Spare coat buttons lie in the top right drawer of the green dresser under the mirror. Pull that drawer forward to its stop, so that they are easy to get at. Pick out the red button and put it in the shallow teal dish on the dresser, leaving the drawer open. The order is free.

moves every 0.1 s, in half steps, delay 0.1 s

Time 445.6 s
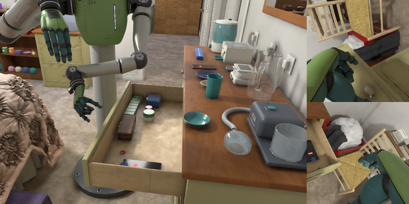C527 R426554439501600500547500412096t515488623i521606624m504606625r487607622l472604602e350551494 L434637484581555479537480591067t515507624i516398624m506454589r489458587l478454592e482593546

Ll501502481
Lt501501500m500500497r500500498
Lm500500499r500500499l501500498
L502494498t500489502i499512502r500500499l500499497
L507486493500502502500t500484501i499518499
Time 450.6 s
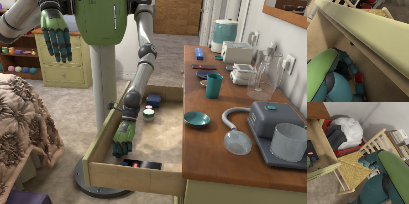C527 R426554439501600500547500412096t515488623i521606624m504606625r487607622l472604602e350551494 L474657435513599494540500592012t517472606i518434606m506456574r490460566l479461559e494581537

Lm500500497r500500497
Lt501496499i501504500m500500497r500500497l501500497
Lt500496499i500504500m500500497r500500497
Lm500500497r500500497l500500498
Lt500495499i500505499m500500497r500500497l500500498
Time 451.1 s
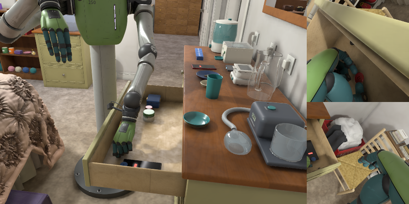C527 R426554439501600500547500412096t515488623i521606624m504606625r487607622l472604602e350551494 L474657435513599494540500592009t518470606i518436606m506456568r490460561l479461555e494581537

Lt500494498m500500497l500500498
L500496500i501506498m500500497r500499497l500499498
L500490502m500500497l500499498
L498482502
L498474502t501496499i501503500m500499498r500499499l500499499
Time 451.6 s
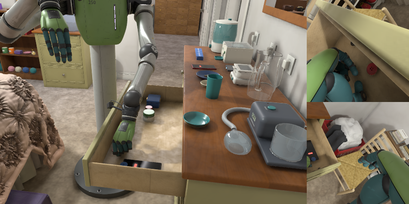C527 R426554439501600500547500412096t515488623i521606624m504606625r487607622l472604602e350551494 L473655436513599494540500592001t518465604i519442605m506456564r490459557l478460552e496581538

L496456501i500502501l500499499
L498450502t500501503i500501503m500501511r500501509l501502508
L500470500t499499502i499502502l501502508
Lt499498502i500503502
Lt500496500i501505500
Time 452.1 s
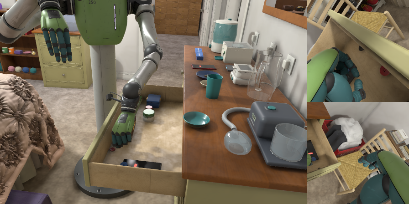C527 R426554439501600500547500412096t515488623i521606624m504606625r487607622l472604602e350551494 L473647436513599494540500592000t517463606i519444608m507457574r490460565l479461559e501582539

Lt500505500i499494500
L498500502501496504500t500512500i498487499
L493498503502492510500t499516501i498483500
L489498504505488517500
L487498506507484523500
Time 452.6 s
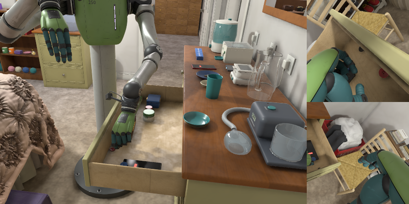C527 R426554439501600500547500412096t515488623i521606624m504606625r487607622l472604602e350551494 L471646436506600497535501594018t517476607i517430608m506457574r490460566l479461559e501582540

L483498507508482528500t500502500
L484498510508480528500t500501499
L482498509508482528500
L487498508507484523500
L489498504505488517500
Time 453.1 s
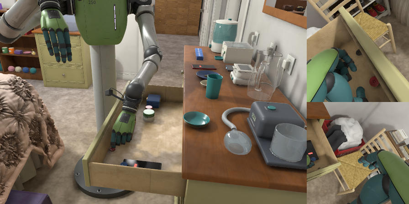C527 R426554439501600500547500412096t515488623i521606624m504606625r487607622l472604602e350551494 L466646439481598503518501598021t517478606i517428608m506457574r490460566l479461559e501585542

L493500503502494510500
hold
hold
hold
L498506500
L496514501500498500500
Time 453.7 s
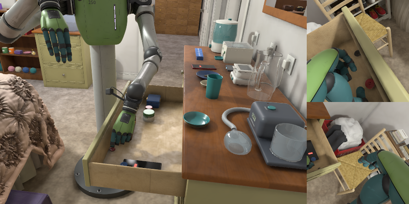C527 R426554439501600500547500412096t515488623i521606624m504606625r487607622l472604602e350551494 L465646439476597503515500599021t517478606i517428608m506457574r490460566l479461559e501586543

L491526503
L490536502
L490534502
L491526503
L495520503500500500500
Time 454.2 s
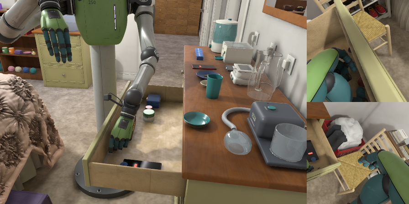C527 R426554439501600500547500412096t515488623i521606624m504606625r487607622l472604602e350551494 L462654440476597503514500599021t517478606i517428608m506457574r490460566l479461559e496587542

L495520503
L494518501
L496516499
L498512500
L500510502
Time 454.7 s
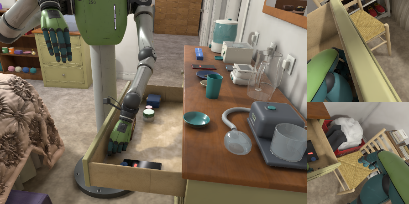C527 R426554439501600500547500412096t515488623i521606624m504606625r487607622l472604602e350551494 L461657440476597503514500599020t517478605i517429607m506457574r490460566l479461559e493586541

L500508502i499498501
Lt499500501
hold
Lt499500502i499497501
Li500499501
L500506502t501494501i501506501
Lt501489500i501511500
L502504502t500497499i500502499
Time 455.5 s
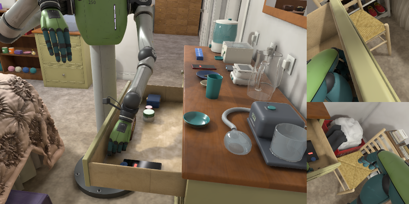C527 R426554439501600500547500412096t515488623i521606624m504606625r487607622l472604602e350551494 L461657440476597503514500599013t517474606i517434608m506457574r490460566l479461559e494586541

Lt500496499i500502499m500500497r500499498l500500498
L500502502t500495498i501503498r500500497
Lt500495499m500500497l501500497
Lt501495499i501504499m500500497r500500497
L502502500t500497499m500500497r500500497l501500498
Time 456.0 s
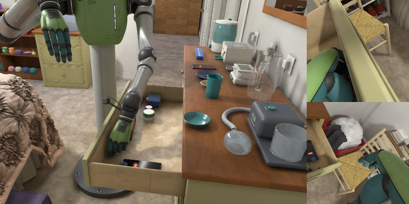C527 R426554439501600500547500412096t515488623i521606624m504606625r487607622l472604602e350551494 L461657440476597503514500599008t517470605i518436607m507457570r490460563l479461556e494587542

Lt500499500i500502500m500500497r500500497l500500498
Lm500500497r500500497l500500498
Lt500498499i500503499m500500497l500499498
L500504500t500497499r499499498
Li500504499m500499498l500499499
Lt501496499m500499498r500499498l500499498
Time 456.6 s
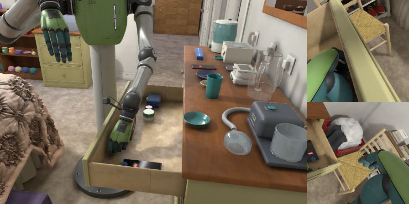C527 R426554439501600500547500412096t515488623i521606624m504606625r487607622l472604602e350551494 L461657440476597503514500599009t518470606i518436607m507456565r490459558l479459553e494587542

Li501505498m500499498
Lr500499499l500499499
L500500500t500494498i501506498r499499499
L502496500
L504490501r500498499
L504482501t501496499i501504499e522494499
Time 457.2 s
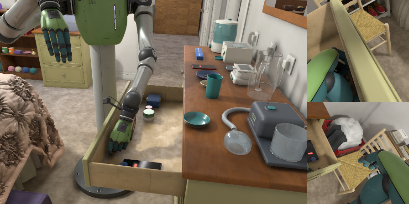C527 R426554439501600500547500412096t515488623i521606624m504606625r487607622l472604602e350551494 L462656440476597503514500599009t517470606i518436607m507455563r490458556l478458551e495587542

L504474499t501498499i500502499m500500501r500500501
L507456497m500500502r500501502l500501501
L510434498r500501502l501501502
L527422498t500497499i500503499m500500502r500500502
L545418497500500498500t500496499
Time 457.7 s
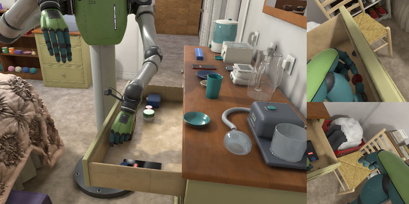C527 R426554439501600500547500412096t515488623i521606624m504606625r487607622l472604602e350551494 L465642440476597503514500599009t518470606i518436607m507455565r490458558l479459553e504585543

L563426496501498494500t500496498
L576436494501498492500t501495498i501504499m500500499r500500499l500500499
L584448493499498492500m500500498r500499498
L590452494499496492500t500497499i500503499r500500499
L590456494499496492500m500500501
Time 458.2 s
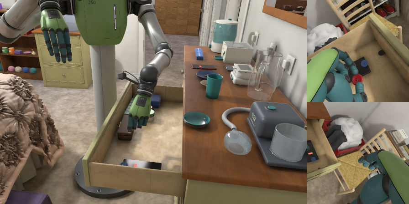C527 R426554439501600500547500412096t515488623i521606624m504606625r487607622l472604602e350551494 L487625438483599502512500599009t518470606i518436608m507455564r490457557l479459552e517579544

L590458494499498492500r500501501l500500501
L592456492500498490500
L590458494502498490500r500500501
L590456494500496490500
L590456494499496492500
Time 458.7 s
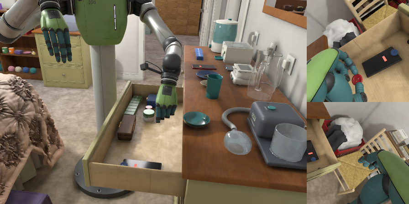C527 R426554439501600500547500412096t515488623i521606624m504606625r487607622l472604602e350551494 L512613437492600501509500600009t517470607i518436608m507455566r490458559l478459553e526571544

L592458494499496492500
L590460494500498490500
L588470493499498492500
L584484493499498494500
L563500496m500501501
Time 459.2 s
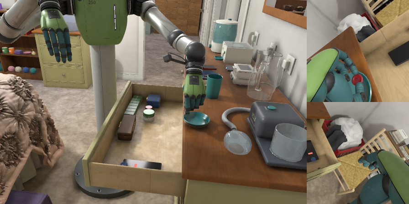C527 R426554439501600500547500412096t515488623i521606624m504606625r487607622l472604602e350551494 L537604435499600501506499600009t517470607i518436608m507455566r490458559l478459553e531562542

L539506498t501496498i501504498m500501500
L518508499m500500499r499500499l500500499
Lt500497498i500503499
Ll501500500
Lm500500501r500500501l501500501
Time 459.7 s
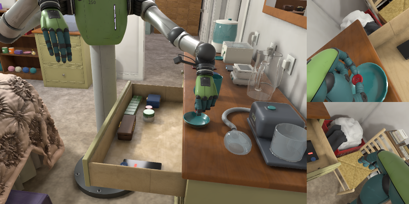C527 R426554439501600500547500412096t515488623i521606624m504606625r487607622l472604602e350551494 L542605434499600500506500600008t518470606i518436608m507456565r490458558l478459553e530560541

Lt500497499
L500506500
L500512498
L500520498500500498500
L500526500
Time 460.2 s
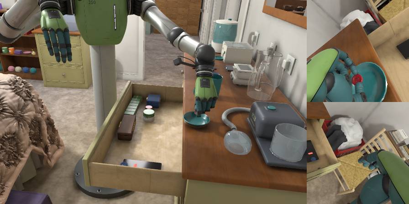C527 R426554439501600500547500412096t515488623i521606624m504606625r487607622l472604602e350551494 L542608434500600500506500600008t517470606i518436608m507456566r490458559l479459554e530560540

L500528500498498500500
L500524500
L500520500500500500500
L500516500
L500508500
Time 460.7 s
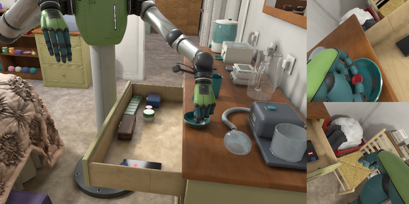C527 R426554439501600500547500412096t515488623i521606624m504606625r487607622l472604602e350551494 L542614434500600500506500600008t517470606i518436608m507456566r490458559l479459554e528562540

hold
L500502500
hold
hold
L500498500t500498499i500502499
L500496500t500499500i500501500
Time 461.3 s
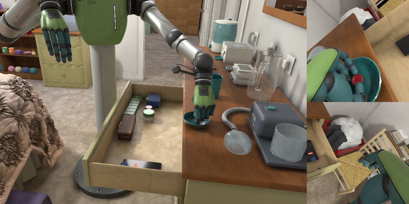C527 R426554439501600500547500412096t515488623i521606624m504606625r487607622l472604602e350551494 L542614434500600500506500600008t517470606i518437608m507456566r490458559l479459554e528563541

L500496500t500501500i500499500
L500494500t500502500i500498500
L500486500t500503500i500497500
L500476500t500502500m500500502r500500502l500500501
L496454501t499506500i499494500m500501505l500500502
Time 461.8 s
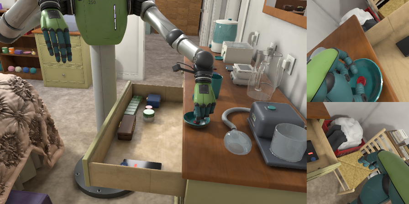C527 R426554439501600500547500412096t515488623i521606624m504606625r487607622l472604602e350551494 L542611434500600500506500600013t517473607i518434608m507456567r490458560l478459554e529562541

L490434500t498510500i498490499m500500505l500500503
L475424502m500500505r500500502l500500502e521482507
L463426504t500505500r500500502l500500502
L459430506r500500502
L459438506r500500502l500500501
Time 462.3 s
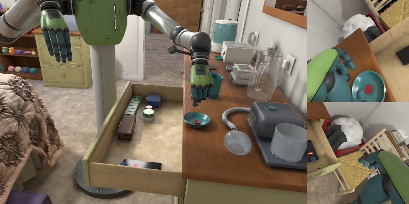C527 R426554439501600500547500412096t515488623i521606624m504606625r487607622l472604602e350551494 L535592435501600500506500600027t516483607i516424607m507456574r490458563l478459557e533558542

L469456505m500500501
L481472503
L492488501r500501501l501501501
hold
Lr500501501
